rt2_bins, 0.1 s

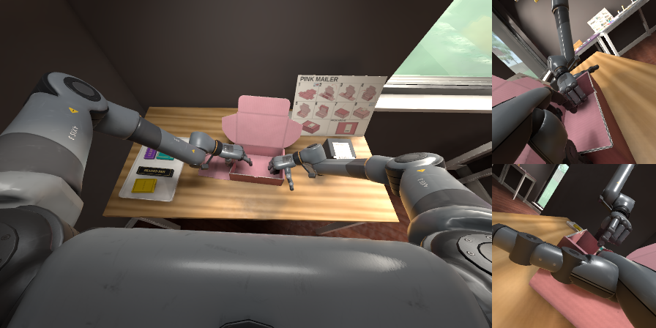R 473 -116 800, -2 30 -95, -5 95 30, 13, tips 123 4 43, 23 33 95, 6 35 93, -12 32 90. L 477 44 874, 3 -27 -96, -12 96 -27, 53, tips 17 1 123, 28 -93 125, 6 -44 75, -13 -40 67. Base. Head 3 61. Camera 110 4 1541, 48 2 -88, 4 -100 0

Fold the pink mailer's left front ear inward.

0 128 128 128 128 128 128 223 128 128 128 128 128 128 128 128 128 128 128 128 122 119 127 133 128 125 119 128 128 128 128 128 128 128 128 128 128 128 128 128 128 128 128 128
